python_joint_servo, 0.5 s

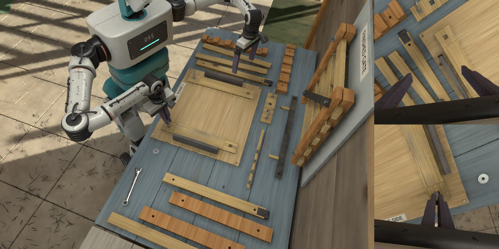R joints 82 42 -88 131 80 -82 95, 335 -93 66, 6 16 -99, -10 -98 -17, 6. L joints 83 80 -74 115 92 -98 35, 380 389 129, 0 0 -100, 0 -100 0, 128. Torso joints 364. Base. Camera 903 -533 1023, -41 41 -81, 70 71 0
right.servo_j([1.432, 0.734, -1.534, 2.279, 1.401, -1.432, 1.649])
right.gripper.move(0.006)
left.servo_j([1.442, 1.391, -1.299, 2.001, 1.609, -1.712, 0.611])
left.gripper.move(0.128)
torso.move(0.364)
base.move(0.000, 0.000, 0.000)

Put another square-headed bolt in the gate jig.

right.servo_j([1.436, 0.717, -1.545, 2.268, 1.408, -1.461, 1.655])
right.gripper.move(0.000)
left.servo_j([1.442, 1.390, -1.299, 1.999, 1.609, -1.712, 0.611])
